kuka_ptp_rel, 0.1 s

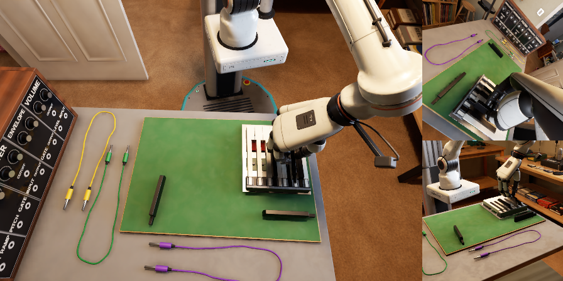R joints -6 33 72 -57 107 76, 667 -10 963, -6 21 -98, -23 -95 -20, 6, tips 21 53 176, 33 81 178, 9 80 178, -15 61 79, -31 60 72. Torso joints 455. Camera 894 -259 1545, -47 7 -88, 20 98 -3

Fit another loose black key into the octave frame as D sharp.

GRIP(0.0)
